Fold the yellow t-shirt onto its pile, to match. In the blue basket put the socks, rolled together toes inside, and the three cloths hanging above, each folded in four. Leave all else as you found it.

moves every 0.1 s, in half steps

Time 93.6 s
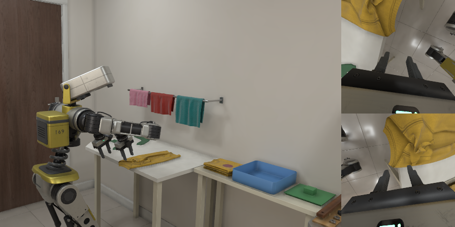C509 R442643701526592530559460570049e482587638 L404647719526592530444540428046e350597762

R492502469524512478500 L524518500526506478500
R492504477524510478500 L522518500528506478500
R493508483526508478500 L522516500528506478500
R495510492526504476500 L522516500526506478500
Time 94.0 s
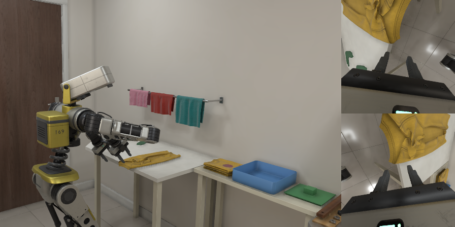C509 R440644696543579543556439556049e480592640 L409651719542578546449562440046e356602759

R494520496524502476500 L522516500526506478500
R496532496524502476500 L522514500526506476503
R498538496524500476500e476536524 L520514497524506478500e528514480
R498538498522500478500 L518512497521506482500
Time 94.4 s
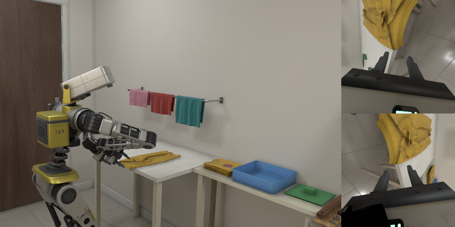C509 R439650695556561556544421543049e475600644 L414654718556561557459579455049e362606755

R498534502515500483500 L516508499517504485500
R500526502511500489500 L510508501513502489500
R500514500507500492500 L504504500
hold
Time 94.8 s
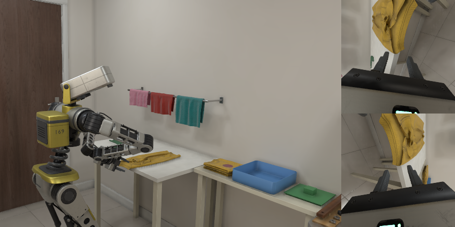C509 R439656695562550561536413535049e472605647 L416656718562550561465587465049e365608752

hold
hold
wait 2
R502500500
hold
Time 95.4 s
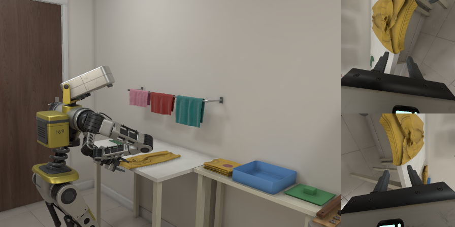C509 R439656695562550561535413535049e472605647 L416656718561550561464586464049e365608752

hold
hold
R504504504500500500504 L504504504502500500504
R507508509500500502511 L508508507502500500510
R509510511 L509512511
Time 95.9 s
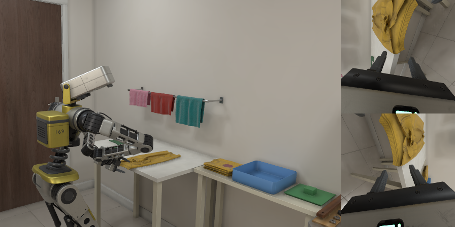C509 R440657696562550561536413535060e472605646 L417657719561550561464587465059e365608752

R511512513500498500506 L511512515500502500506
R513512515 L513512517
R515510515 L515510517
R517508515 L517508517
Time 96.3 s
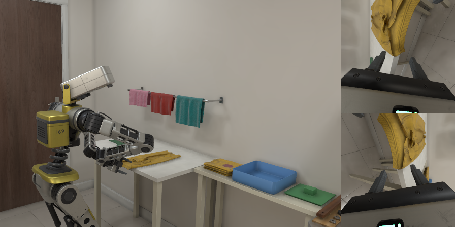C509 R443659699561550561536413535066e473604646 L420659722562550561464587465065e364607753

R519506517 L517506517
R519506519 L519504519
R519504519 L521504520
R517504517e504488504 L519504517
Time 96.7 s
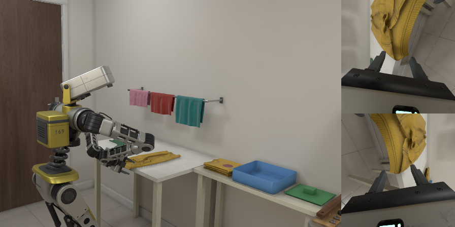C509 R447660703561550561536413535066e474603645 L424660726562550561464587465065e363606754

R515502513500500500496 L515502513500500500495e506490502
R509498511 L509498511
R508492507500500500489 L508492507500500500493
R506484504 L504482504
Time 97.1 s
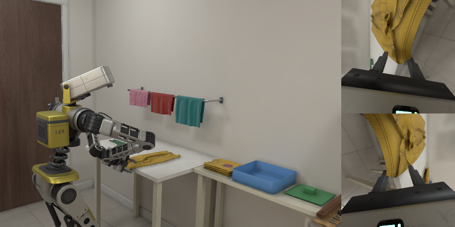C509 R449660705561550561536413535055e474601645 L426660729562550561464587465053e363604755

R504476504500500500492 L504474502500500500493
R504472504 L504472504
R504474504500500500495 L506474504500500500495
R508482507 L508484507
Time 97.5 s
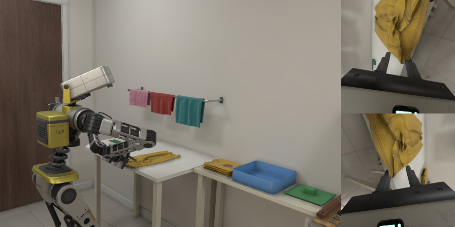C509 R450655706561550561536413535042e476598645 L427654730562550561464587465041e363601756

R509490509 L509492509
R509498509 L509498511
R507502509 L509500509
R506502504 L506502506
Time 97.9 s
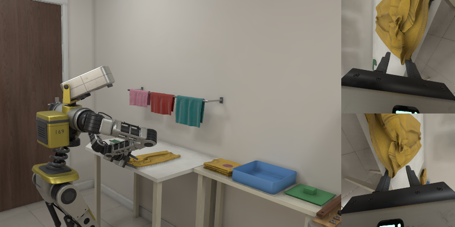C509 R452654708561550561536413535042e477597644 L429654731562550561464587465041e363600757

hold
hold
hold
hold
R498502500500502500492 L498502498500500500492
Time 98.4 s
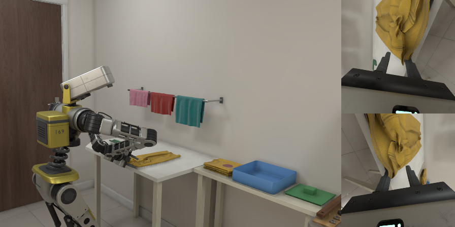C509 R452654708561550561536413535042e477596644 L429654732562550561464587465039e363600757

R496504498500502500485 L498504496500500500485
R496506498 L498506496
R498506498500500500493 L498506498500500500493
R498508498 L498506498
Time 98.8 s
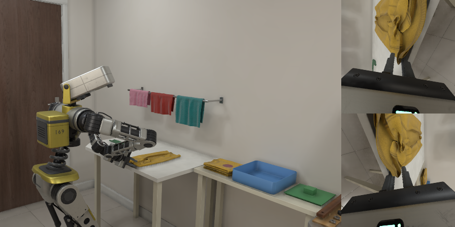C509 R451655708562550561536413535020e476598645 L429655731562550561464587465019e363601757

R496508496500500500493 L498506498500500498493
R496508496 L498506498
R496506498500500500494 L498508498500498500494
R496506498 L498508498e506500498
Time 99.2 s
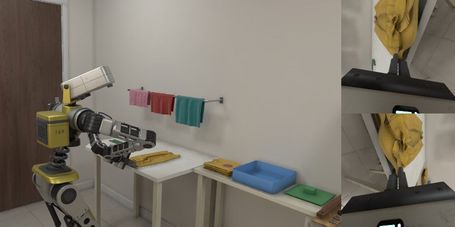C509 R451656707562550561536413535005e476599645 L428656731562550561465587465004e363602756

R498506498500500500503 L498506498500500500504
R498504498
hold
L500502500498500500497
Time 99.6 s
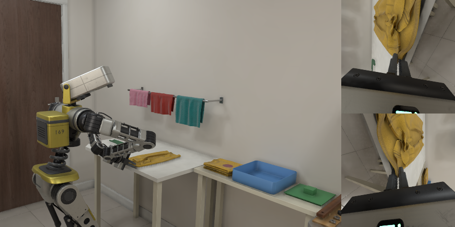C509 R450657707562550561536413535006e475600645 L428657730562549561465587465005e364602756

R500500500500500500495
R500502500
hold
L498500500
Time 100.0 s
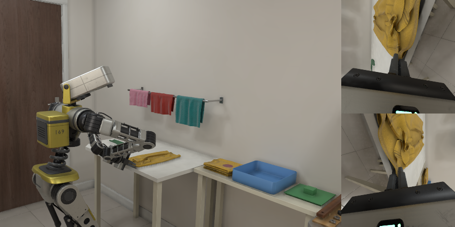C509 R450657707562550561536413535004e475600645 L428657730562550561465587465003e363602756

L498500500500500500490
hold
hold
R506484504e506482502 L506484504
R511466511e510470503 L511466511
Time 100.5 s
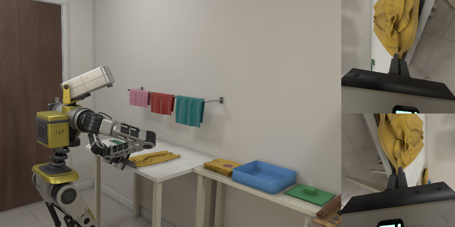C509 R451656707562550561536413535004e476599645 L428656731562550561465587465003e363601756

R517448515e514460499 L517450517500500502500
R521438520 L523438520
R522430522 L524432522
R524430522 L522432522
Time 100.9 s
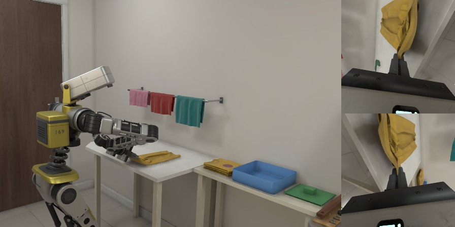C509 R455644711562550561536414535004e479590644 L432644735562550561464586465003e363593760

R522432522498498500500 L522432524e495454514
R524432522498500502500 L524430522500500502500e499446512
R522432522498500504500 L522432522498500504500
R522432522498500504500e507448490 L522432522496500504500
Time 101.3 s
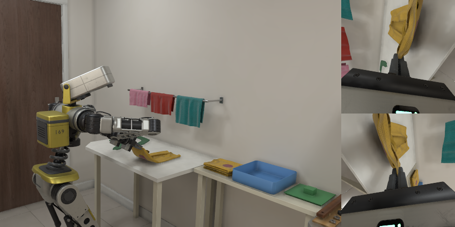C509 R460629716561552560537415537004e482580641 L437629739561552560463586464003e362583762

R522432524498500502500 L522434522496500504500
R522432524496500504500 L522432522496500504500
R522432522 L522432522496500504500
R524432522498500504500 L522432522498500504500
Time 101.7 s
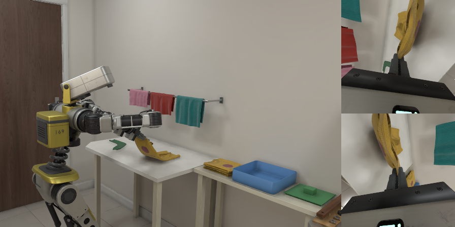C509 R464614720559555559539416539004e482570639 L442615744559555558460583461003e360574763

R522432522496500504500 L522434522498500504500
R522432522496500504500 L522434522496500504500
R522432524498500504500e496460496 L522432522496500504500e500460494
R524432524498500504500 L522432522496500504500e505458492
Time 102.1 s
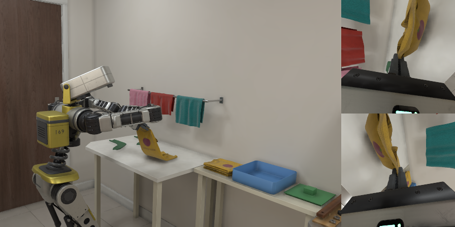C509 R469600725558558557541419541004e482562638 L447600749558559557458581459003e359566763

R522432524496500504500 L523432520
R522434522496500504500 L523434520496500504500
R522434522498500504500 L522434522
R522434522498500504500 L522432522498500504500
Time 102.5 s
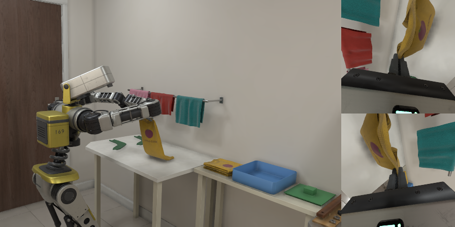C509 R474586730556561555544421543004e480555638 L452586753556562555456579457003e360559762

R520438522 L521438520498500504500
R519444519498500502500 L519446517
R515456515498500502500 L515456515498500502500
R511466511498500502500 L511466511
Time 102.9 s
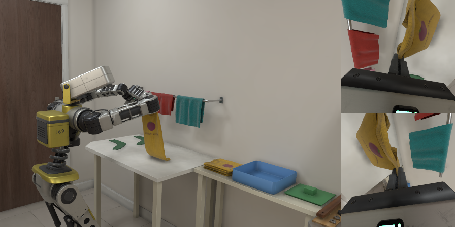C509 R478574734555564554545423545004e478550640 L456574757555564554454577456003e363554759

R508482507 L506480506498500500500
R502494502 L502494502
hold
hold
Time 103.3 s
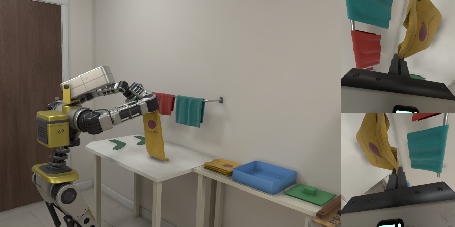C509 R479571735555564554546423545004e478550641 L457572758555564554454577455003e363553759

hold
hold
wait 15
R500496500 L500496500
R500482498 L498482500502500500500
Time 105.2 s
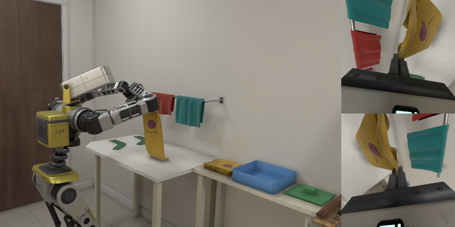C509 R479571735555564554546423545004e478549641 L456571758555564554454577455003e363553759

R500464498502500498500 L498464498502500498500
R496446496504500496500e490472493 L494446496504500496500e495470492
R493434491504500494500 L490434493504500494500
R489434489504500494500 L487434491506500494500
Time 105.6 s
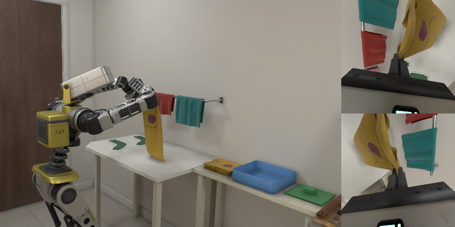C509 R478561734556561556543421543004e476544640 L455561757556561556456579457003e362548757

R487440487506500494500 L487440487506500494500
R483448483504500494500 L483446483504500494500
R480448476504500494500 L478448476504498496500
R472450472504500496500 L470452472504498496500
